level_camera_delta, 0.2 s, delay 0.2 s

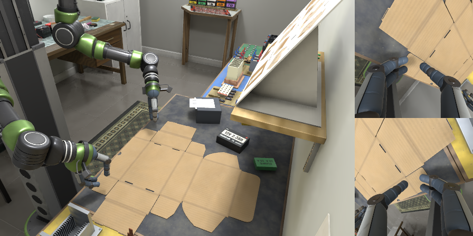R -227 617 563, 31 93 20, -76 37 -53, 23, tips 0 -21 146, 12 20 146, -12 20 146. L -82 619 906, 7 93 -36, 16 -37 -92, 24, tips 0 21 146, 12 -20 147, -12 -20 147. Base. Camera 691, 1 57 82, 100 -3 0

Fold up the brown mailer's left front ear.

R496506504501505500501t500500500i500500500m500500500 L495506499499495501501t500501500i500500501m500500501 B500500500
